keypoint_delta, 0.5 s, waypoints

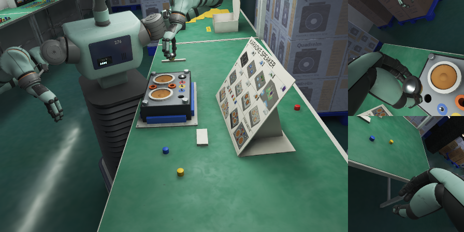R -424 430 716, 0 100 0, 79 0 -61, 17, tips 13 24 105, 18 54 106, 3 54 106. L -46 364 1010, 1 100 1, 48 -1 88, 32, tips 13 -15 105, 18 -59 105, 3 -59 106. Base. Camera 612, -5 54 84, 100 9 0

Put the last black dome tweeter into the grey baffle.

R501500500495499504502499498t500500500i500500500m500500500 L521613452495499486504499515t501487498i499508498m500505499 B500500500
